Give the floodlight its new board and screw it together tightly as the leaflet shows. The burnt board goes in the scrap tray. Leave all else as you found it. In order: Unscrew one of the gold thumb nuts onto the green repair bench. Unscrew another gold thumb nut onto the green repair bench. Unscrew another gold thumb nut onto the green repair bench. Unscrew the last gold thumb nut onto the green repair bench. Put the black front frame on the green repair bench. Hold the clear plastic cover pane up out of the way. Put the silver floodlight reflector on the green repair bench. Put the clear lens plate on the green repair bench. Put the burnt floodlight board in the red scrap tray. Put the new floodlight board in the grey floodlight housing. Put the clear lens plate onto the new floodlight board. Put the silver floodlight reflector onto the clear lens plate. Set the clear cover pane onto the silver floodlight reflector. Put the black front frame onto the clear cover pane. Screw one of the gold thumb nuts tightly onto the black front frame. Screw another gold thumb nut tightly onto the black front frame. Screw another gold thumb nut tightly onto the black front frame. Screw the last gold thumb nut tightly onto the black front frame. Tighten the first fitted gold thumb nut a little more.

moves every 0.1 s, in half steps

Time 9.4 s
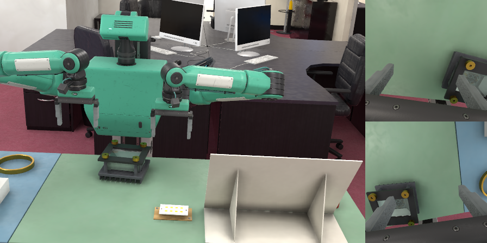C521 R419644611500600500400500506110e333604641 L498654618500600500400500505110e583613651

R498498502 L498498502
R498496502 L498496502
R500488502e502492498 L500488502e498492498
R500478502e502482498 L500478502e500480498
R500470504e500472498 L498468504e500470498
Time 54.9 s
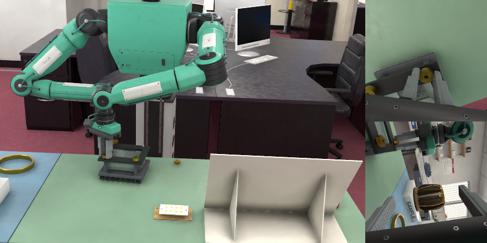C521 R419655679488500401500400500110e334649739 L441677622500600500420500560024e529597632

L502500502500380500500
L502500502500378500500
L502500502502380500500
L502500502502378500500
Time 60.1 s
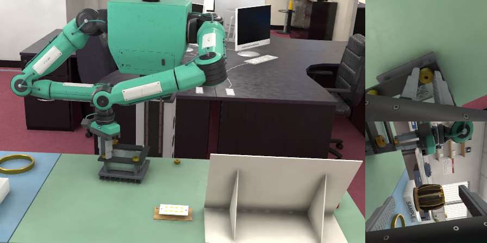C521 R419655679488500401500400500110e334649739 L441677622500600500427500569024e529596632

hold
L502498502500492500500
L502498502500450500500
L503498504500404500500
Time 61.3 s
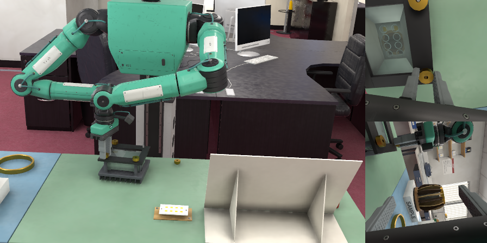C521 R419655679488500401500400500110e334649739 L441677622500600500472500404024e530602634

L501498504502380500500
L501498504502380500500
L501498504502380500500
L501498504502380500500
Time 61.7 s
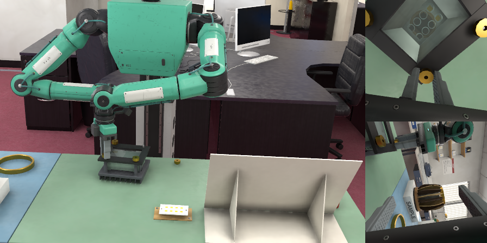C521 R419655679488500401500400500110e334649739 L441677622500600500558500418024e531606634

L501498504502380502500
L501498504502380502500
L501498504502382502500
L501498504502382502500
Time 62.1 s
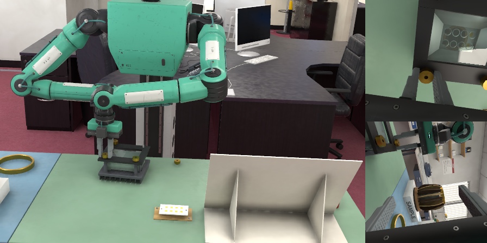C521 R419655679488500401500400500110e334649739 L441677622500600500600500494024e531611636

L501498504502380502500
L501496504500380502500
L500496502500380502500
L500496502500390502500
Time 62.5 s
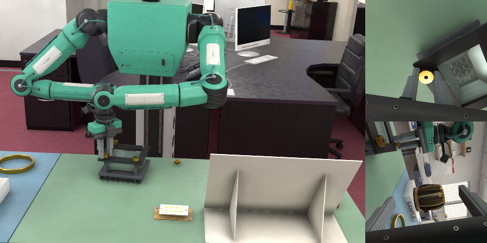C521 R419655679488500401500400500110e334649739 L441677622500600499567500574024e532616638

L500496502500430502500
L501496504500474502500
hold
hold
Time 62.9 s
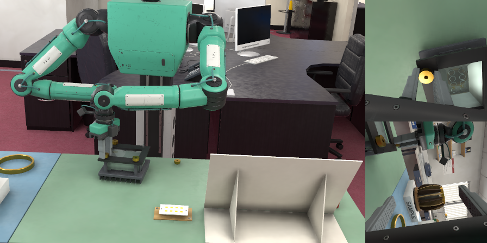C521 R419655679488500401500400500110e334649739 L441677622500600499550501586024e532619639

L501496504500550502510
L501498504500600502507
L502498502500620500500
L502498500500620500500
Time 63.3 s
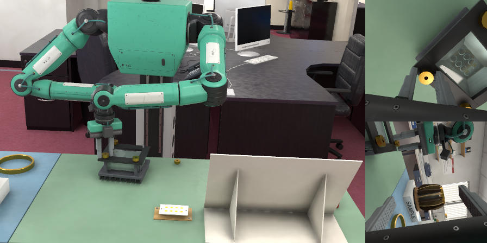C521 R419655679488500401500400500110e334649739 L441677622500600500594500533031e532615637

L502498500498620502500
L502498502498620502500
L504498501500620500500
L502498502500620500500
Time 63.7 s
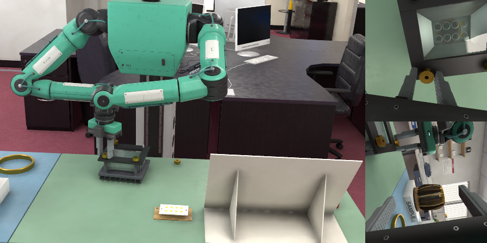C521 R419655679488500401500400500110e334649739 L441677622500600500585500447031e531610635

L502498502500618502500
L502498502500620502500
L504498501500618500500
L502498502498620500500
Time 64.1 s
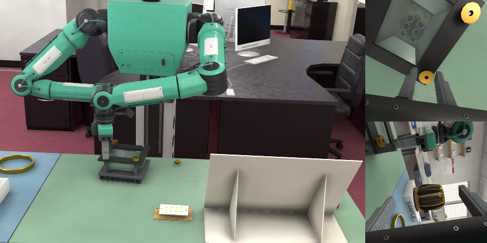C521 R419655679488500401500400500110e334649739 L441677622500600501512501401031e530605634

L502498502498620502500
L503498504500620502500
L502496502500620500500
L502498502500620500500
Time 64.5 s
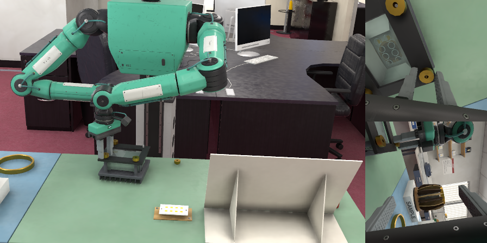C521 R419655679488500401500400500110e334649739 L441677622500600500438501422031e530601633

L502498502500618500500
L504498499500620500500
L502498500500620500500
L502498502500620500500
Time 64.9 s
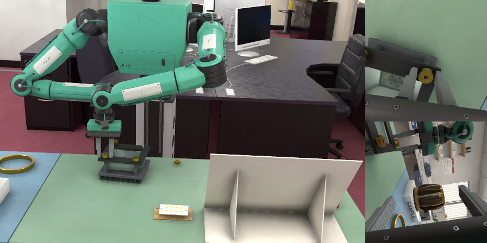C521 R419655679488500401500400500110e334649739 L441677622501600500400501500031e529598633

L502498502500620500500
L502498502500610502469
L502498502500570502500
L502498502500524500500
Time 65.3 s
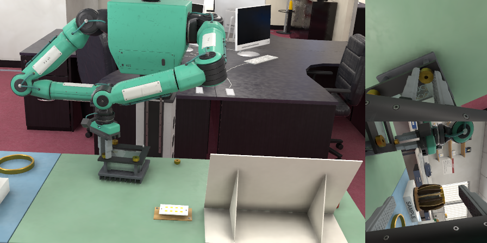C521 R419655679488500401500400500110e334649739 L441677622500600500427500568024e529596632

L502498502500504500500
L502498502500492500500
L502498502500450500500
L502498502500406500500
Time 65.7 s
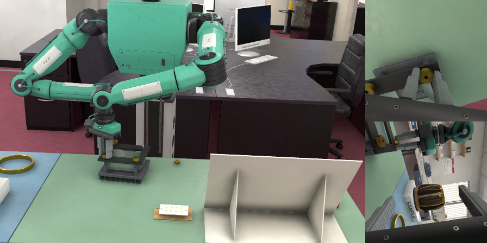C521 R419655679488500401500400500110e334649739 L441677622500600500412500548024e529597633

L503498504500386500500
L503498504500382500500
L503498504500380498500
L503498504500380498500e500508502
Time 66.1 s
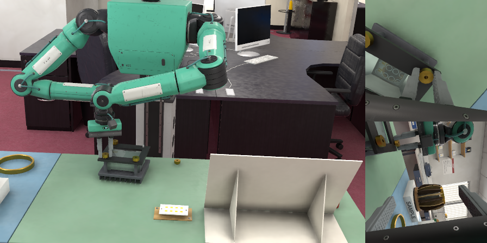C521 R419655679488500401500400500110e334649739 L441677622501600500407500463024e529599633

L503498504502380500500
L503498504502380500500
L503498504502380500500
L503498504502380500500
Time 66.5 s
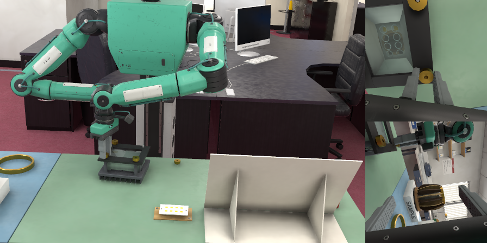C521 R419655679488500401500400500110e334649739 L441677622500600500471500404024e530602633

L501498504502380500500
L501498504502380500500
L501498504502380500500
L501498504502380500500
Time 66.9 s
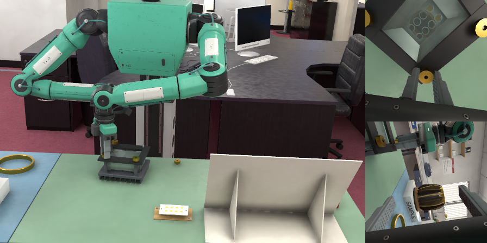C521 R419655679488500401500400500110e334649739 L441677622500600500557500418024e531606634

L501498504502380500500
L501498504502380502500
L501498504502382502500
L501498504502380502500
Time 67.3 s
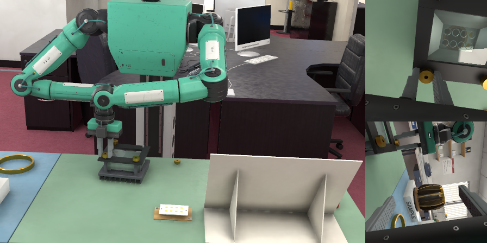C521 R419655679488500401500400500110e334649739 L441677622500600500600500493024e531611636

L501498504500380502500
L501498504500380502500
L500498502500382502500
L500498502500380502500e497522508
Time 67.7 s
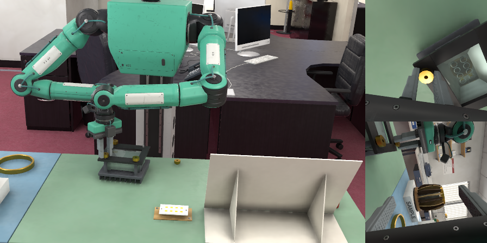C521 R419655679488500401500400500110e334649739 L441677622500600499568501573024e532616638

L500498502500380502500
L501498504500388502500
L501498504500430502500
hold
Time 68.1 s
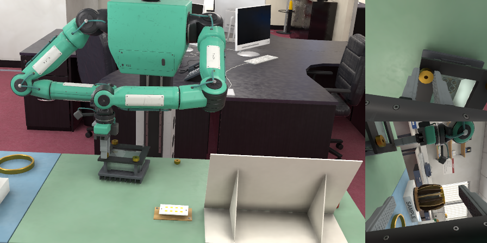C521 R419655679488500401500400500110e334648739 L441677622500600499510501600024e532621640

hold
L501498504500500500500
hold
hold
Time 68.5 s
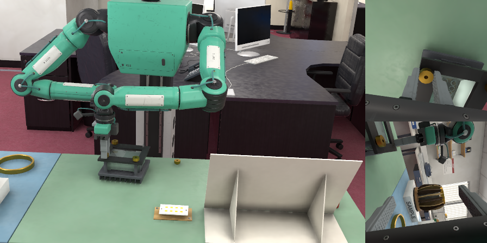C521 R419655679488500401500400500110e334648739 L441677622500600499509501600024e531621640

L501498504500552500510
L501498504500602500507
L502496502500618500500
L502498500500620502500
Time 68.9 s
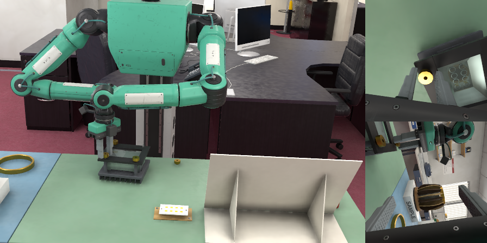C521 R419655679488500401500400500110e334648739 L441677622500600500571500571031e531617638

L502498500500620502500
L504498501498620500500
L502498502498620500500
L502498502500618500500
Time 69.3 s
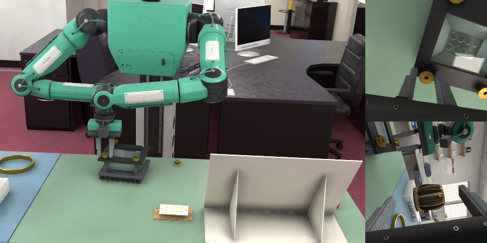C521 R419655679488500401500400500110e334648739 L441677622500600500599500488031e531611636

L502498502500620502500
L502498502500620502500
L504498501500620500500
L502498502500620500500
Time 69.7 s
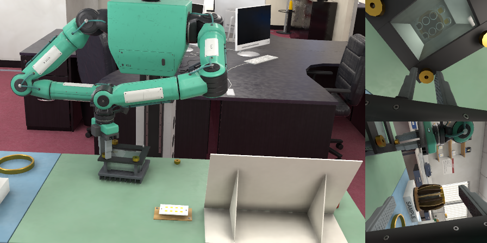C521 R419655679488500401500400500110e334648739 L441677622500600501562501422031e531607635

L502498502500620500500
L502496502498618502500
L502498502500620502500
L504498501500620500500
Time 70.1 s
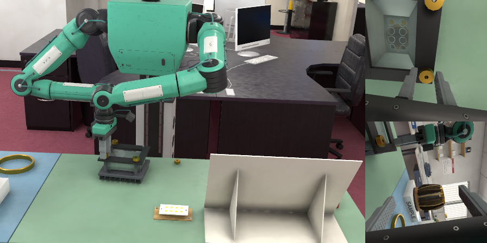C521 R419655679488500401500400500110e334648739 L441677622500600501467501406031e530603634

L502498502500620500500
L502498502500620502500
L502498502500618502500
L504498501500620500500
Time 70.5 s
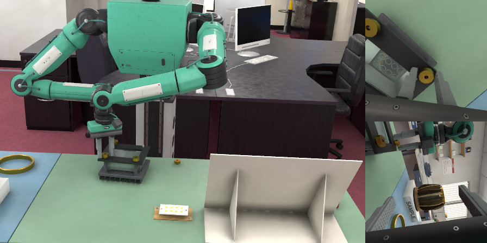C521 R419655679488500401500400500110e334648739 L441677622501600500406501467031e529599633

L502498502500620500500
L502498502500618500500
L502498502498618500500
L502498502498612502469
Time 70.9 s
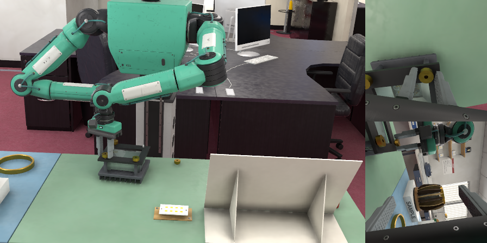C521 R419655679488500401500400500110e334648739 L441677622501600500410501543031e529597632

L502498502500570500500
L502498502500526500500
hold
L502498502500490500500
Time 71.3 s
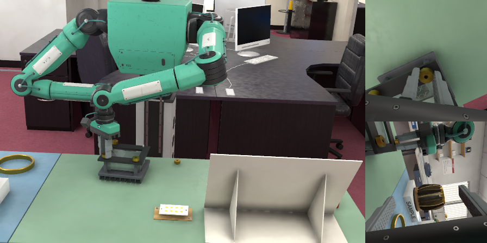C521 R419655679488500401500400500110e334648739 L441677622500600499427501569024e528596632

L502498502500450500500
L502498502500406500500
L502498502500384500500
L502498502502380500500
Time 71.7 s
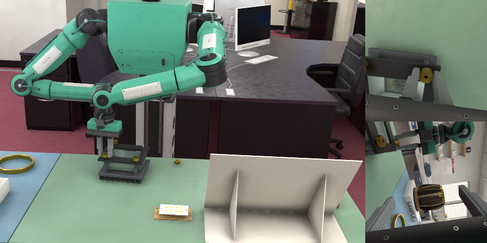C521 R419655679488500401500400500110e334648739 L441677622501600500402501518024e529598633

L502498502502380500500
L502498502500380500500
L502498502500378500500e502510502
L502498502500380500500
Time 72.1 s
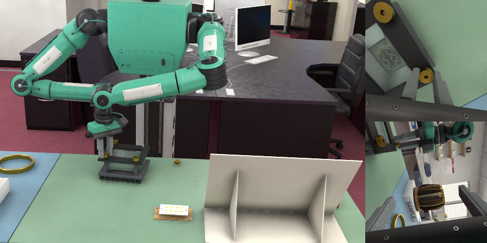C521 R419655679488500401500400500110e334649739 L441677622500600500425500434024e530600633

L502498502500380500500
L503498504502380500500
L503498504502380500500
L503498504502380500500
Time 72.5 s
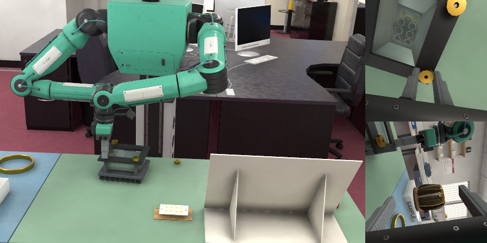C521 R419655679488500401500400500110e334649739 L441677622500600500516500401024e531604634

L503498504502378500500
L503498504502380500500
L503498504502380500500
L501498504502382500500
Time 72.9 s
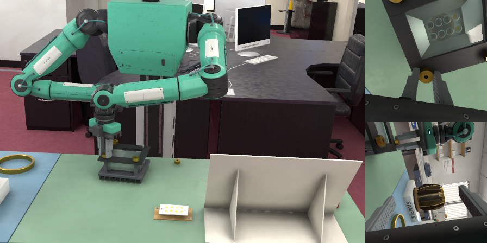C521 R419655679488500401500400500110e334649739 L441677622500600500587500451024e531608635

L501498504502380500500
L501498504502380502500
L501498504502380502500
L501498504502380500500
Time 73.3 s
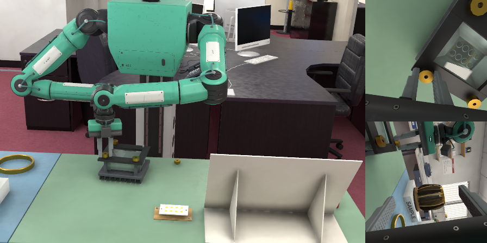C521 R419655679488500401500400500110e334649739 L441677622500600499593500538024e532613636

L501498504500380500500
L501498504500388502500
L501498504502430502500e499510504
L501498504500474500500
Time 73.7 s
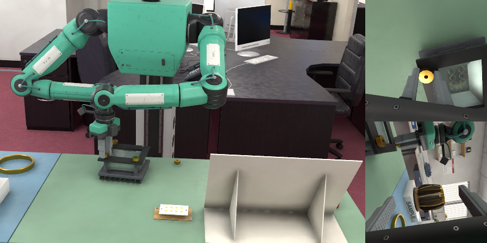C521 R419655679488500401500400500110e334649739 L441677622500600499551501586024e532617638

L501498504500496500500
hold
L501498504500510502510
L501498504500552502507
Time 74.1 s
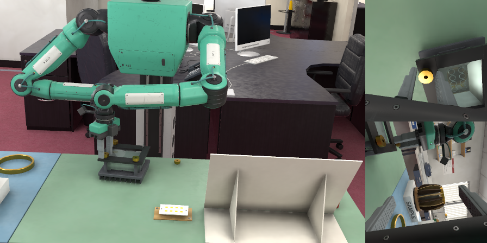C521 R419655679488500401500400500110e334648739 L441677622500600499556501583032e532617638

L500498502500596500500
L502498500500616500500
L502498502500618500500
L502498502500618502500
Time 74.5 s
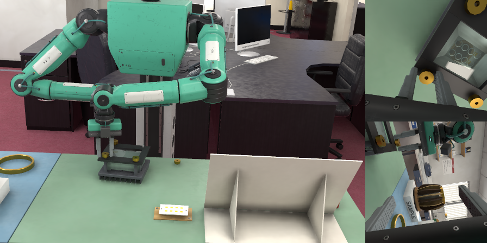C521 R419655679488500401500400500110e334648739 L441677622500600500599500512031e531612636

L502498502500620502500
L504498501498620500500
L502498502498620500500
L502498502500620502500
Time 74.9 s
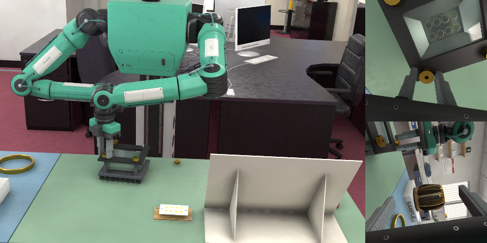C521 R419655679488500401500400500110e334648739 L441677622500600500571500430031e531607635

L502498502500620502500
L502498502500620500500
L502498502500620500500
L502498502500618500500
